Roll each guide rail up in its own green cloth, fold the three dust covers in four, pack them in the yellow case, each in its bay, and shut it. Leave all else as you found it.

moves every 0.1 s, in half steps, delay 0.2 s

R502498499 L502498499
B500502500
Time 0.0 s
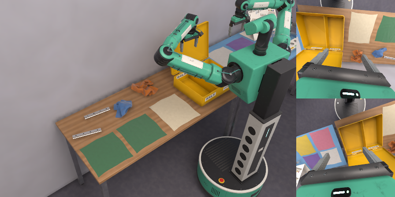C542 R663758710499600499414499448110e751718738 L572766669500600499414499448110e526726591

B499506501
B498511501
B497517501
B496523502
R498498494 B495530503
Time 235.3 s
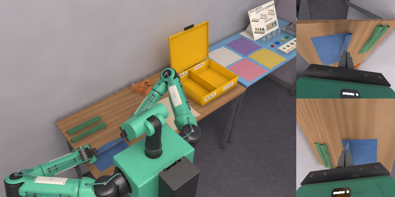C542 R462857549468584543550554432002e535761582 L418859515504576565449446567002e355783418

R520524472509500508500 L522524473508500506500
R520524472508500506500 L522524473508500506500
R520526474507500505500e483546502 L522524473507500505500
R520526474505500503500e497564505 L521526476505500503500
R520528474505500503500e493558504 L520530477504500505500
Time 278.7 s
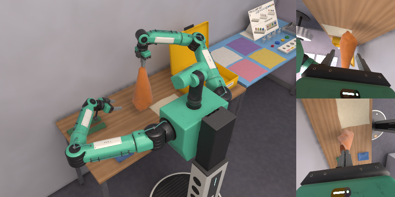C542 R495768625500600500560499420002e581738647 L452816584569550552440500580070e413784462

R507498496500488500500e505488496 L508500506503500497500
R512498492500478500500e511476491 L516504512503500495500
R513496491500476500500 L519504515505500493500
R512496489500474500500 L519504515505500493497
R512498492500474500500 L517504517505500493500
R512498492500476500500 L517504517508500493500
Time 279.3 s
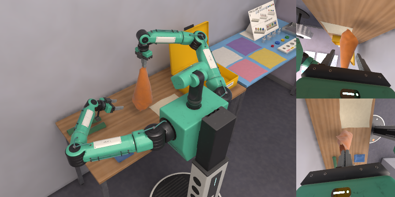C542 R497768623500600500573499432002e583736647 L456817587572544554440500580067e412786465

R512498489500476500500 L519502515508500493500
R514498488500474500500 L518504514505500493500
R512496489500476500500 L518504514505500493500
R512496492500476500500e504500502 L519502515505500493497
R513498491500474500500e510488496 L519502515505500493500
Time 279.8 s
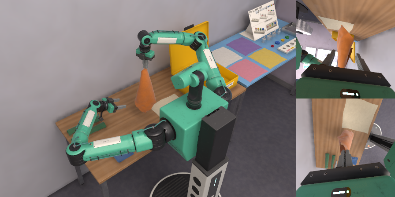C542 R499768621500600500587500451002e584737648 L460819591575536556440500580067e412790468

R513498491500476500500e512482492 L518504514505500493500e500528516
R512498489500476500500e507490496 L518504514506500492500e500534516
R511498488500476500500 L518504514506500492500e502530517
R511498491498474501500 L517504517506500495500e502530517
R512498492498474501500 L517504517506500495497e502530517
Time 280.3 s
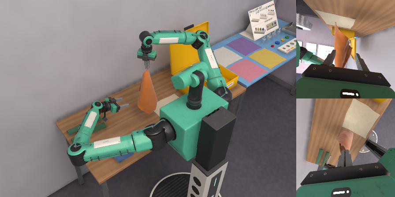C542 R501767618501600500596500473002e587734647 L464820596577528557440500580064e412796472

R513496491500476500500 L519502515505500493500e503530519
R512496489500476500500 L518502514505500493500e503528516
R512498489500476500500 L518504514506500492500e505532517
R512498492500478500500 L518504514505500493500e505530514
R509498495500486500500 L511502509
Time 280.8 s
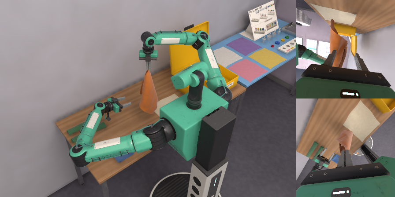C542 R504767616500600500600500497002e587736648 L468822600579520558441500580061e413804476

L505498503502500499500
hold
L503498497
hold
hold
